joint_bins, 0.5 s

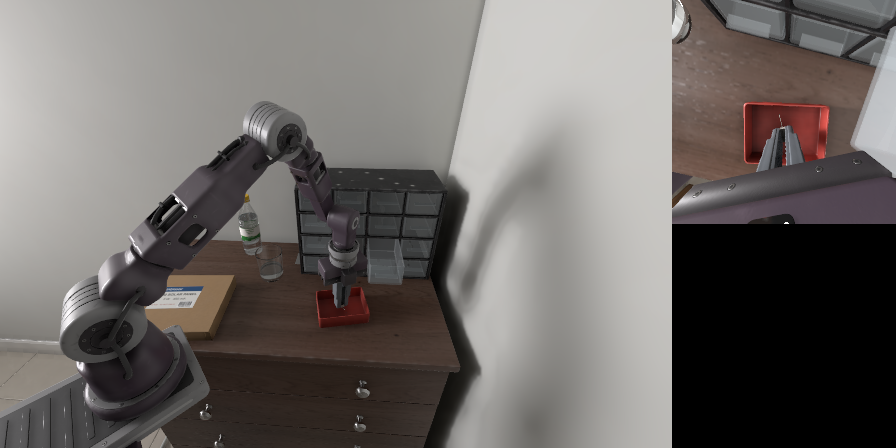R joints 4 50 12 104 -14 26 -55, 532 2 859, 2 6 -100, 95 -31 0, 8. Camera 169 -392 1411, 57 65 -51, 75 -66 0

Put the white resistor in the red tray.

124 136 123 129 126 118 130 47
